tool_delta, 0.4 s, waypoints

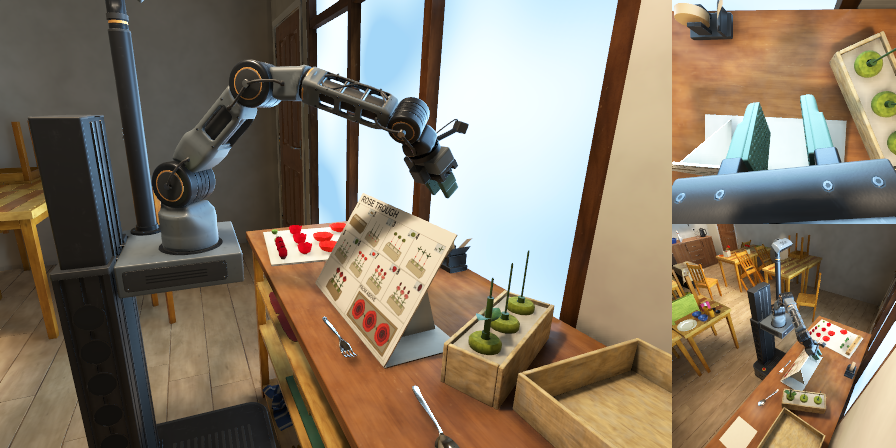R 244 173 876, 52 79 33, 53 0 -85, 31. Base. Camera 500, 0 28 96, 100 0 0

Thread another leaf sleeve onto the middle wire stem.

R536356550519496476500 B500500500
